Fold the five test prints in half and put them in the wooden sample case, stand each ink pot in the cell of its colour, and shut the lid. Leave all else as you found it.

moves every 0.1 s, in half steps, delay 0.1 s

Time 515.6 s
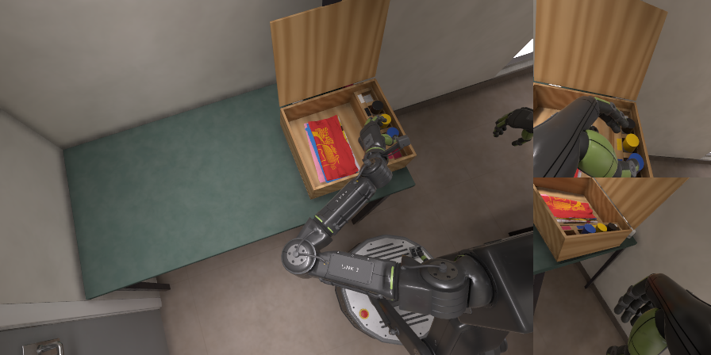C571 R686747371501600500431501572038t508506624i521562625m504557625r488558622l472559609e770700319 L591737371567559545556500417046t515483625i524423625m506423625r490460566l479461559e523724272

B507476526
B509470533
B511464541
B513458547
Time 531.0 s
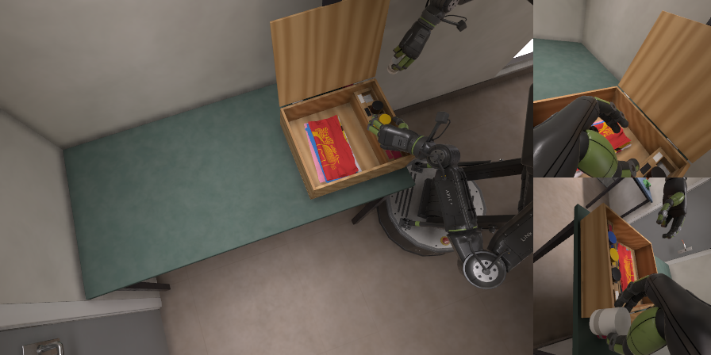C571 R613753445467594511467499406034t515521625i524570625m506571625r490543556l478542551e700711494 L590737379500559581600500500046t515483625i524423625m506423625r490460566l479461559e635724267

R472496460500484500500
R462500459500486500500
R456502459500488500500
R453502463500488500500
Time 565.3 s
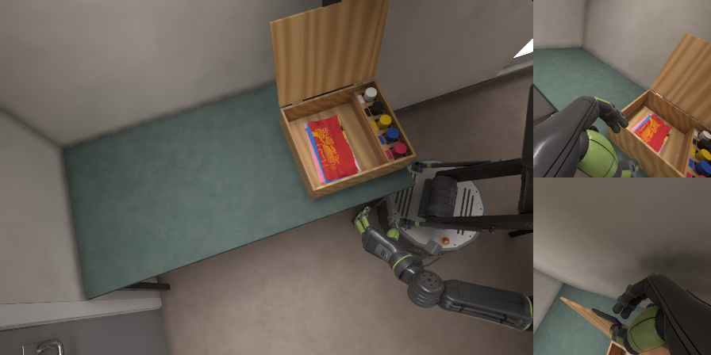C571 R555685455435544437450537578009t516536623i523560624m506560624r490540564l479540558e670681476 L575728301522559578596500473046t515483625i524423625m506423625r490460566l479461559e662692242

R486508492t500505499i500498500m500497499r500501498l500500499
R488508492t501511497i499495499m500494498r500500497l501500497
R490508493t500496501i500502501m500502501r500500501l500500501
R492506498t499493502i501503501m500503502r500500502l500500502
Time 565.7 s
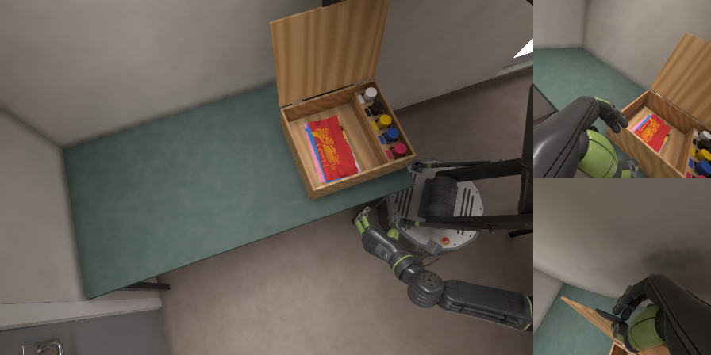C571 R551687452435544437449537578004t516539622i523558624m506558623r490540563l479539557e667681473 L575728301522559578596500473046t515483625i524423625m506423625r490460566l479461559e662692242

R496504499498500499500t499491502i501504501m500504502r500500502l500500502
Rt500496501i501501500r500500501
Rt500499500r500500501
R504498501t500501500
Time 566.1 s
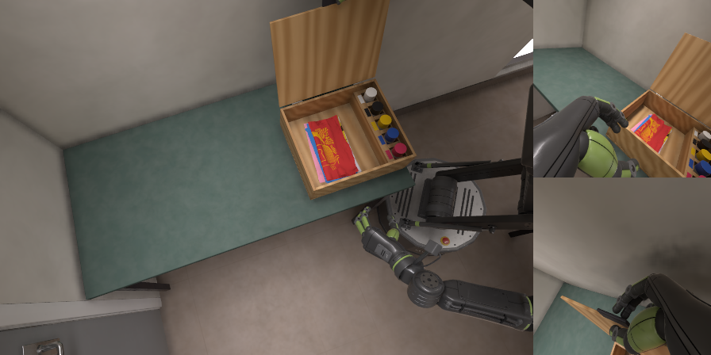C571 R550688452435543437450538578015t515532624i524562625m506562625r490540566l478539559e666682472 L575728301522559578596500473046t515483625i524423625m506423625r490460566l479461559e662692242

R504498501
hold
R506498495501500502500
R507498492503498503500
R509500492
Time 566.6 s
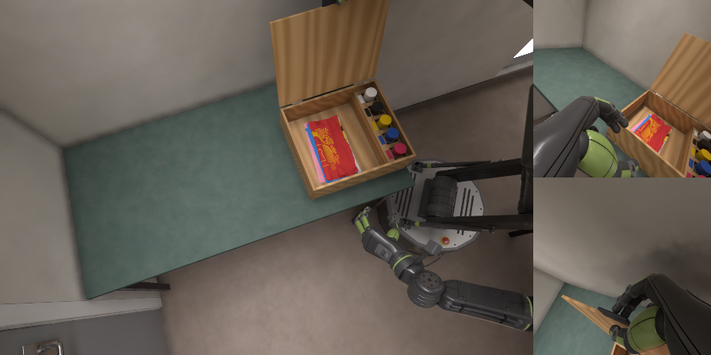C571 R550688451435543437449536578015t515532624i524561625m506562625r490540566l479539559e666682473 L575728301522559578596500473046t515483625i524423625m506423625r490460566l479461559e662692242

R509500490501500502500
R509500490503500503500l500500501
R507498490
R507496490503500503500e502492501
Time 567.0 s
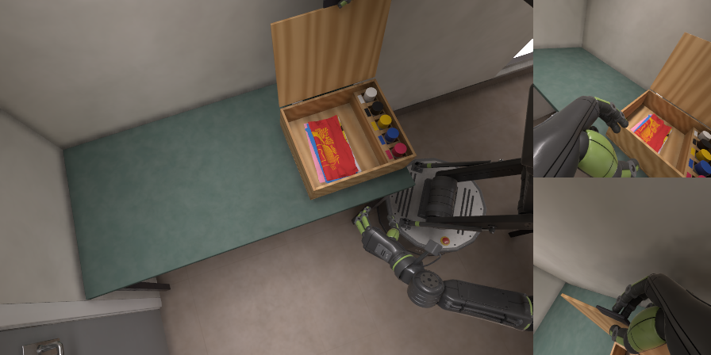C571 R551688449435544438448534578015t515532624i524562625m506562625r490540566l479539560e667682474 L575728301522559578596500473046t515483625i524423625m506423625r490460566l479461559e662692242

R507498490
R507498492502500501500
R507498492504500501500
R507498490
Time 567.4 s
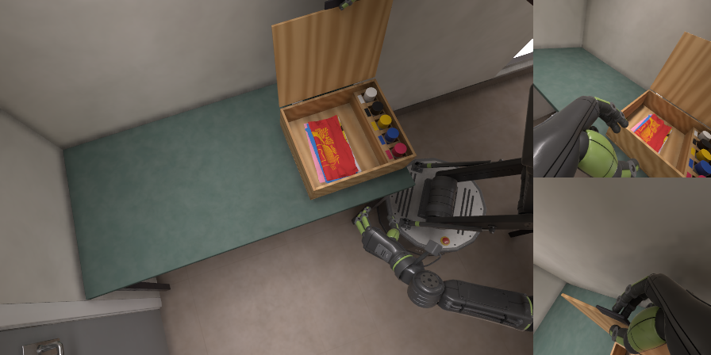C571 R552688447435545439448531579015t515532624i524562625m506562625r490540566l479539560e668681474 L575728301522559578596500473046t515483625i524423625m506423625r490460566l479461559e662692242

R507498490501500502500
R507498490503500503500
R507498492
R506498495r500500501
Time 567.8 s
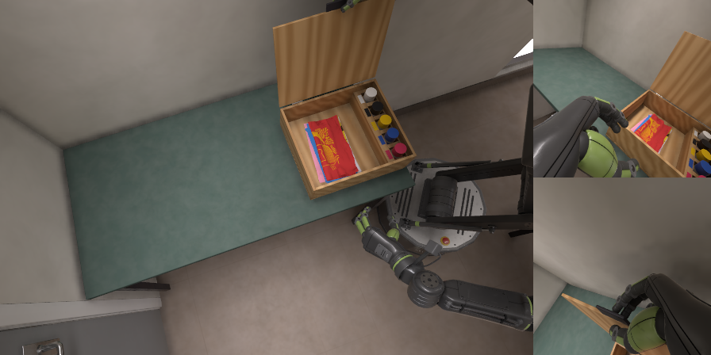C571 R552687444434545440447529580015t515532624i524562625m506562625r490540566l479539560e668680474 L575728301522559578596500473046t515483625i524423625m506423625r490460566l479461559e662692242

hold
hold
R506496494503500503500
R509494484505500504500
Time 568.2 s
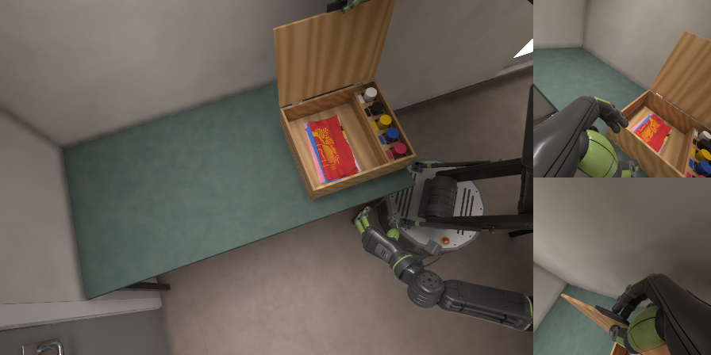C571 R553687444434545440447528580015t515532624i524562625m506562625r490540566l479539560e668680474 L575728301522559578596500473046t515483625i524423625m506423625r490460566l479461559e662692242

R513492472506498506500
R515492465510498507500
R517494457512498508500
R521496450512498508500
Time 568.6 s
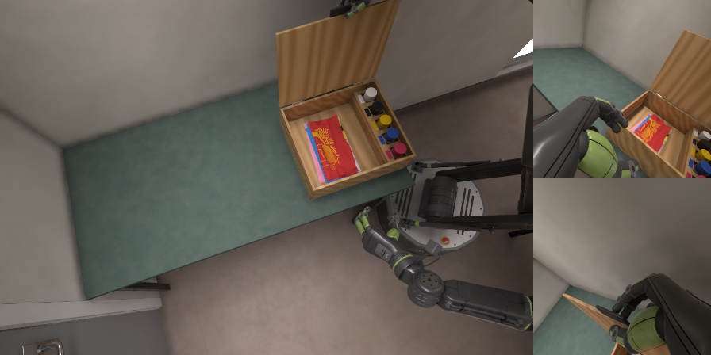C571 R555686436432547443445519581015t515532624i524562625m506562625r490540566l479539560e668679474 L575728301522559578596500473046t515483625i524423625m506423625r490460566l479461559e662692242

R522498448514498508500e498488493
R521498450514498508500r500499500
R521500450514498508500
R521502452514498508500
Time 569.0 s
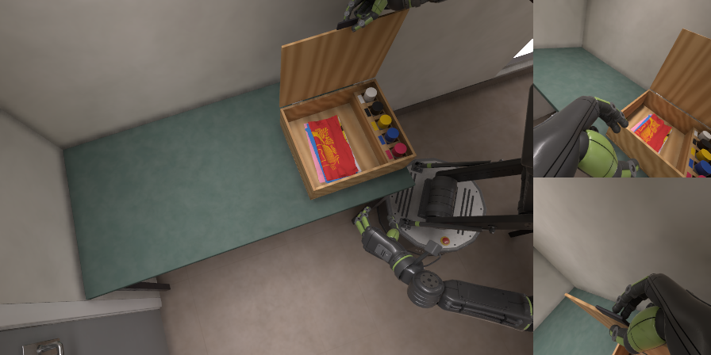C571 R559686425430549447443507582015t515532624i524562625m506562625r490540567l479539560e667677473 L575728301522559578596500473046t515483625i524423625m506423625r490460566l479461559e662692242

R521504452514498508500
R523508453515498507500
R523510453517498507500r500501500e487492481
R521510452514496508500
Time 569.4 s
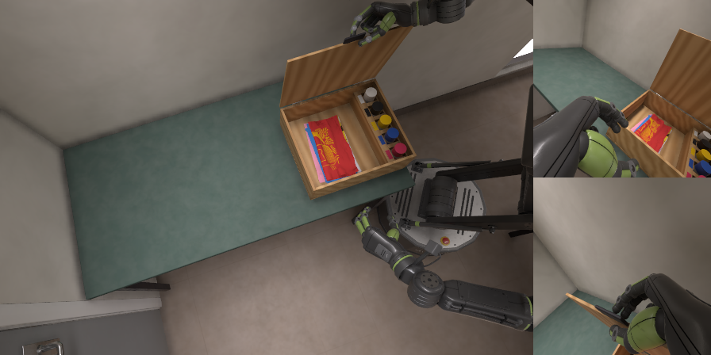C571 R562687415429551452442496581015t515532624i524562625m506562625r490539566l479539560e665677471 L575728301522559578596500473046t515483625i524423625m506423625r490460566l479461559e662692242

R521510452514496508500
R520512454515498507500
R520516454515498507500
R520518454514496508500e483496474
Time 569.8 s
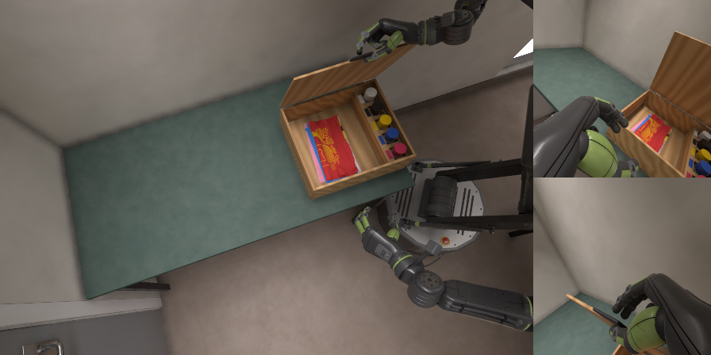C571 R566691403426552456441482578015t515532624i524562625m506562625r490540566l479539560e661677465 L575728301522559578596500473046t515483625i524423625m506423625r490460566l479461559e662692242

R520518454516496509500e482496471
R520518456515496507500
R519522458515498507500
R519524460515498507500 L503498503
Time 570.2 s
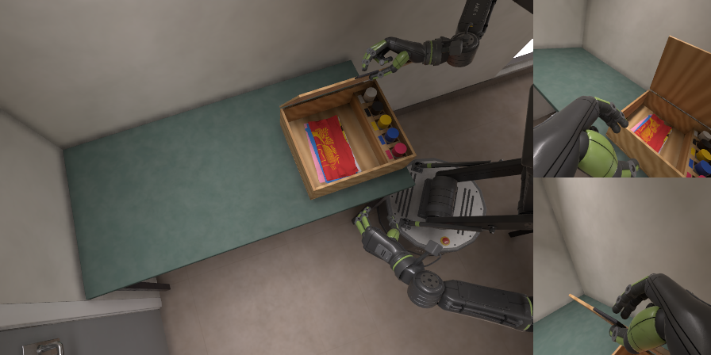C571 R569695394425553460440471574015t515532625i524562625m506562625r490540566l479539560e658676461 L575728301522559578596500473046t515483625i524423625m506423625r490460566l479461559e662692242

R519526458515496507500t500501500
R520528460515496507500e482500463
R519528460515496507500e482502463
R518526462517498507500e482508463
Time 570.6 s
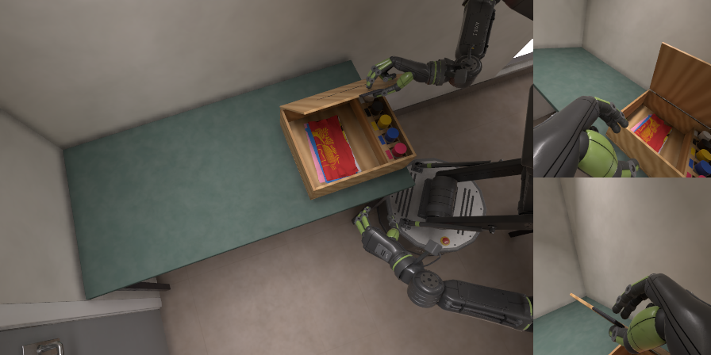C571 R573702383423553465440458568015t515531625i524562625m506562625r490540566l479539560e653678452 L575728301522559578596500473046t515483625i524423625m506423625r490460566l479461559e662692242

R517530463517498507500
R517532463515496507500t500502499e483526468
R517532465515496507500e483538472
R517534465515496507500
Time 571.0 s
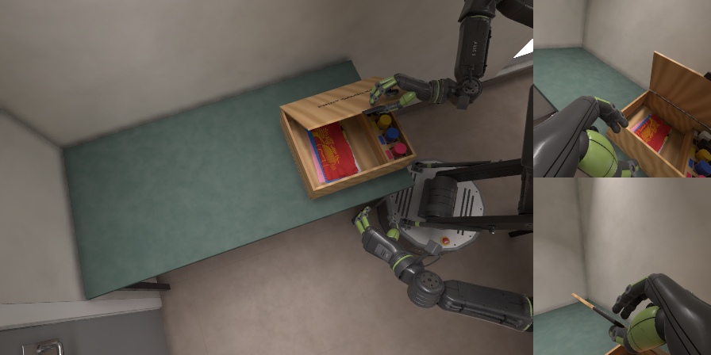C571 R575708376422554469441449562015t515532625i524562625m506562625r490540566l479539560e651681447 L575728301522559578596500473046t515483625i524423625m506423625r490460566l479461559e662692242

R516536467515496507500
R516536467515496507500t500502500
R516536469515498507500
R516538469515498507500e490544470
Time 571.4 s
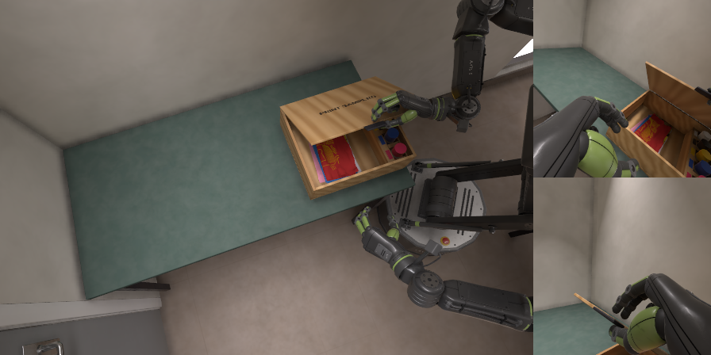C571 R578718367419554475442438553015t515532625i524562625m506562625r490540566l479539560e647688438 L575728301522559578596500473046t515483625i524423625m506423625r490460566l479461559e662692242

R513540471515496505500t499503499e494556473 Le498502499
R513540472515496505500e495554474
R514540475517496507500e498552472
R514542475515496507500e501554475
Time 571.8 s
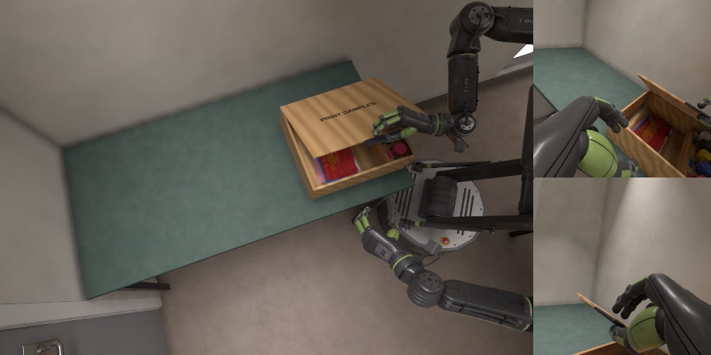C571 R580727362418554479443431544014t515532624i524562625m506562625r490540566l479539560e646697434 L575729301522559578596500473046t515483625i524423625m506423625r490460566l479461559e662692242

R511542476515496507500e503552476
R513544479515496505500e505552476
R513544479515496505500t501502500e508554480
R510544480515496507500e511554478
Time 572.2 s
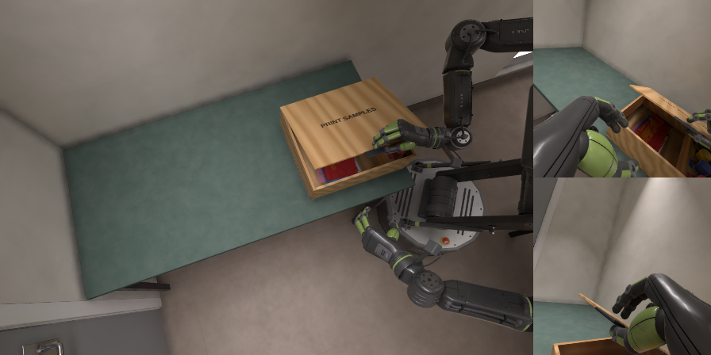C571 R582738356417553484445423532014t514532624i524562625m506562625r490540566l479539560e647712428 L575728301522559578596500473046t515483625i524423625m506423625r490460566l479461559e662692242

R510546482515496507500e512550481
R509544484515496505500e513548479
R508540486513498504500e515546484
R507534490511498503500e515542486
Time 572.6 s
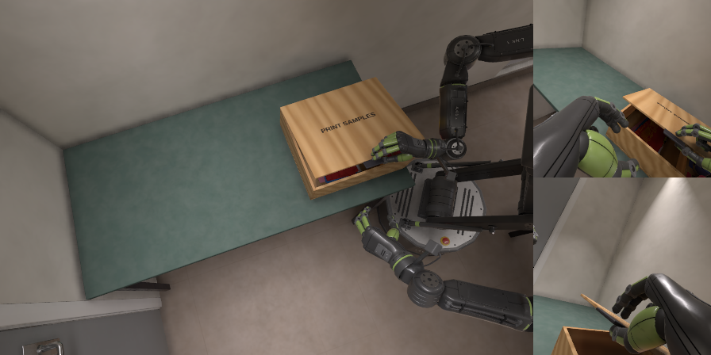C571 R583749352415552488447418522015t515532625i524562625m506562625r490540566l479539560e650722425 L575728301522559578596500473046t515483625i524423625m506423625r490460566l479461559e662692242

R506526494510498503500e514532490
R506518495506498502500e511524493
hold
Rt501503499
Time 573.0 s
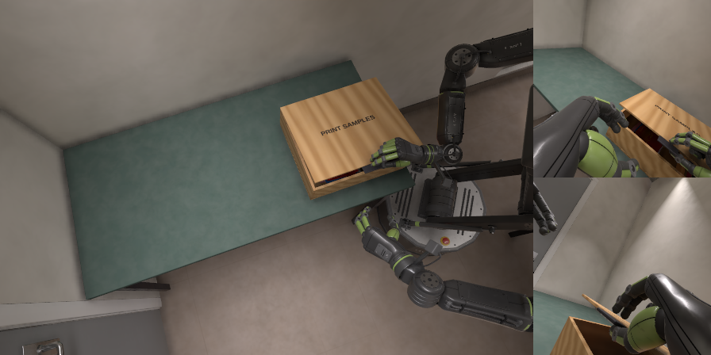C571 R584754351415551490448417517015t515532625i524562625m506562625r490540566l479539560e652727424 L575728301522559578596500473046t515483625i524423625m506423625r490460566l479461559e662692242

R504496501
hold
R504498501502500501500
R504500499
R504502499502500501500e507516496
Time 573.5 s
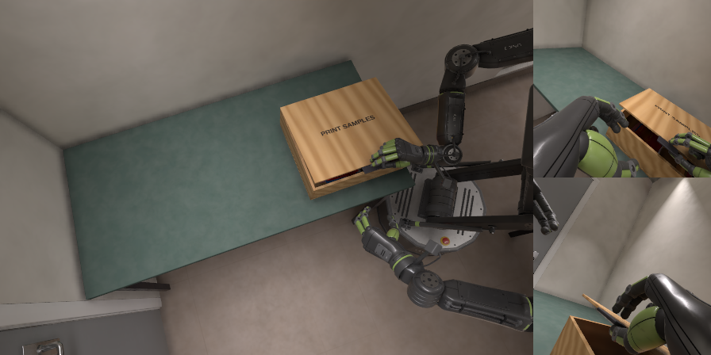C571 R584754351415551490448416516014t515532624i524562625m506562625r490540566l479539560e652728423 L575728301522559578596500473046t515483625i524423625m506423625r490460566l479461559e662692242

R505508497503500503500e511524493
R506514495505500504500e512522489
R507520492508500502500e513522485
R507522492510500503500e513522485
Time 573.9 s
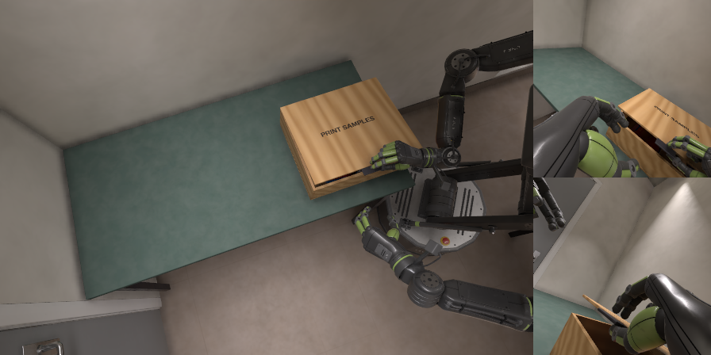C571 R585758350414550493449415513014t515532624i524562625m506562625r490540566l479539560e655733422 L575728301522559578596500473046t515483625i524423625m506423625r490460566l479461559e662692242

R506524494510498503500e512522487
R506522495508498502500t501503500e512520489
R505520497506500502500e512518489
R504518499506500502500e511518491
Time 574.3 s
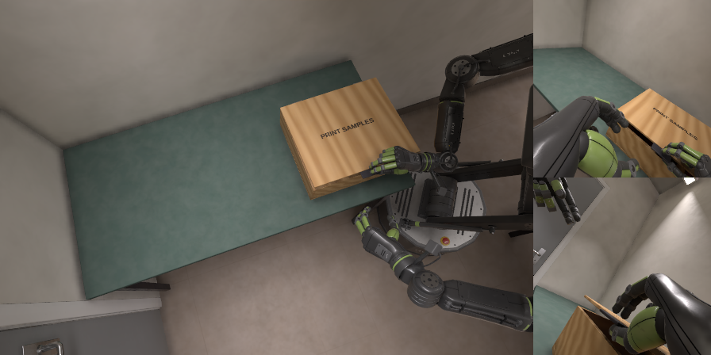C571 R585764348413550495450414507014t515532625i524562625m506562625r490540566l479539560e658737420 L575728301522559578596500473046t515483625i524423625m506423625r490460566l479461559e662692242

R502512499506498502500e511516493
R502508501e510514495
hold
hold
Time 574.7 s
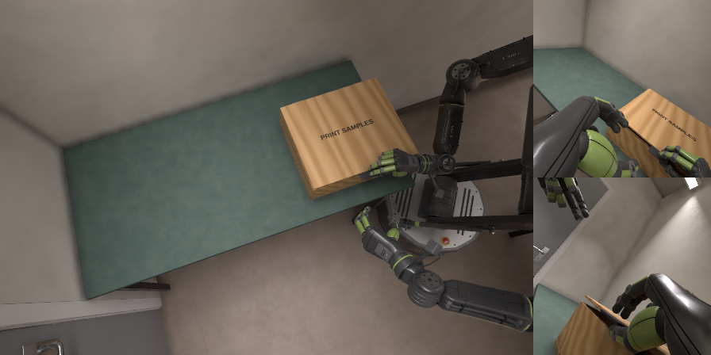C571 R585766348413549496451413504014t515533625i524562625m506562625r490540566l479539560e659740420 L575728301522559578596500473046t515483625i524423625m506423625r490460566l479461559e662692242

R504498501t500502499
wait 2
R502498501502500501500
R502502501e508512494
R504504501502500501500e512518495
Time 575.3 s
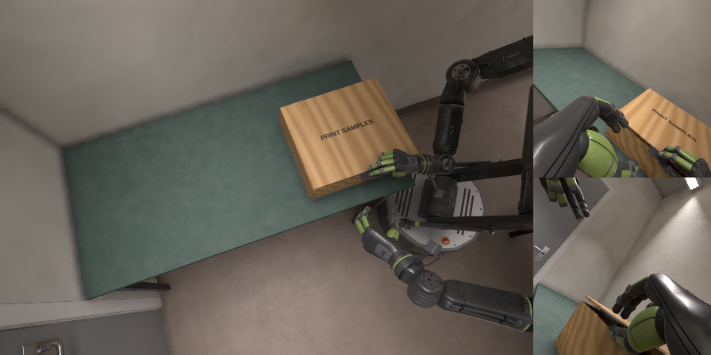C571 R585767348413549496451413503015t515532624i524562625m506562625r490540566l479539560e660741419 L575728301522559578596500473046t515483625i524423625m506423625r490460566l479461559e662692242

R504504501502500501500e512516495
R502504501t500502499e510512495
R502504501502500501500e510512495
R504504501502500501500e510512495
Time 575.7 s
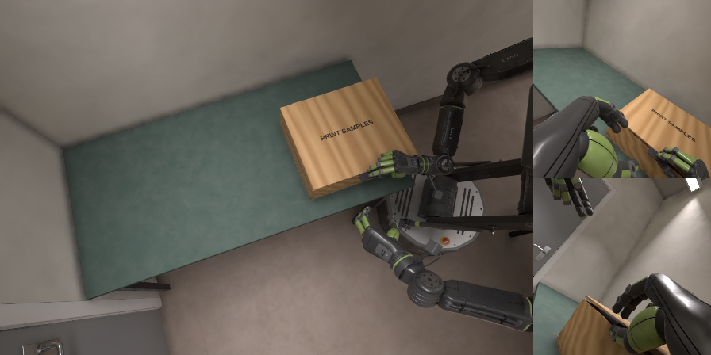C571 R585769348413549497451413502015t515532624i524562625m506562625r490540566l479539560e663744419 L575728301522559578596500473046t515483625i524423625m506423625r490460566l479461559e662692242

R504504501501500502500e510510495
R502504501501500502500e510510495
R502502501502500501500e510510495
R504500501t499502500e506506495
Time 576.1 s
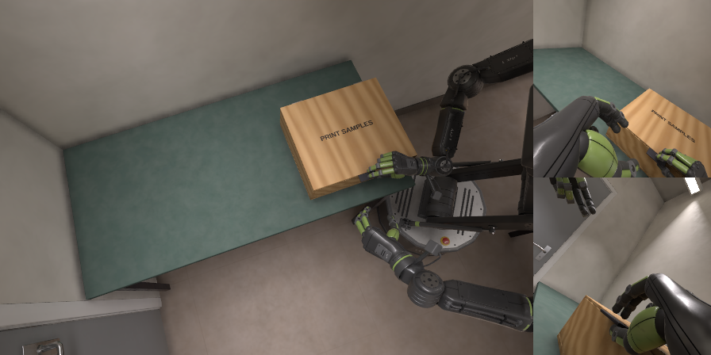C571 R585770348413548498452412501014t515533624i524562625m506562625r490540566l479539560e664746419 L575728301522559578596500473046t515483625i524423625m506423625r490460566l479461559e662692242

Re503502497
hold
hold
R510500501t500494501i500506500m500506500
R520500498t500479501i500518500m500518500e513514498
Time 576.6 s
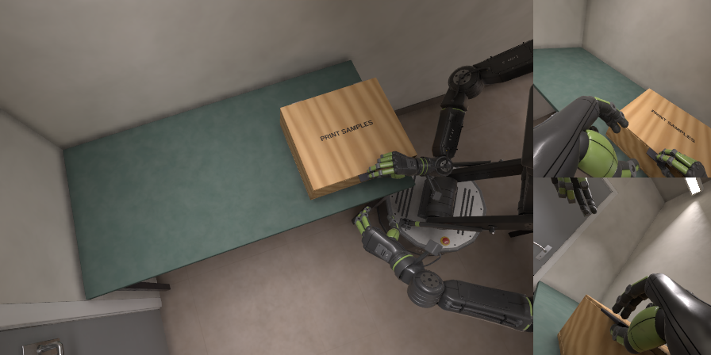C571 R585770348413549498451413500013t515534624i524562625m506562625r490540566l479539560e665747418 L575728301522559578596500473046t515483625i524423625m506423625r490460566l479461559e662692242

R530498497t501470500i499523501m500523500e523524501
R539494497t501476500i500521500m500521500e530530503
R546490499t500487499e534532506
R548486502e535530509
